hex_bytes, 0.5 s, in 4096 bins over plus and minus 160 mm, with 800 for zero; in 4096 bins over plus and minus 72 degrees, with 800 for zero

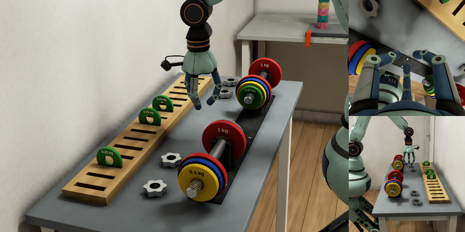R 43 510 1186, 1 100 0, 37 0 93, 31, tips 0 -24 147, 20 12 146, -20 11 146. Base. Camera 635, -3 42 91, 100 6 0

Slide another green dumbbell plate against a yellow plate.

A8A4BA80B800800800C74800800800800800800800800800800800800
